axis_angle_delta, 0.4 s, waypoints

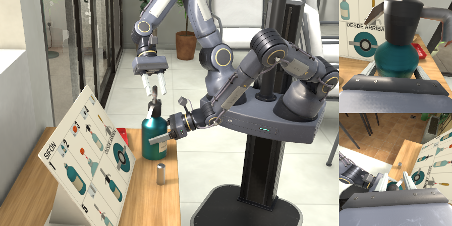R 466 -249 262, 46 53 -71, 81 -58 8, 42. L 442 -274 83, 46 -80 -38, -87 -50 0, 89. Base. Camera 1546 359 773, -80 -41 -43, -47 88 3

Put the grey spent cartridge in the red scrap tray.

right position: -2.7 -2.1 -0.4; rotation: 0.92 -0.10 -0.38 9.4
left position: 0.0 0.0 -0.3; rotation: 0.02 -0.53 0.85 0.1; gripper: 7.8
base: 0.0 0.0 0.1
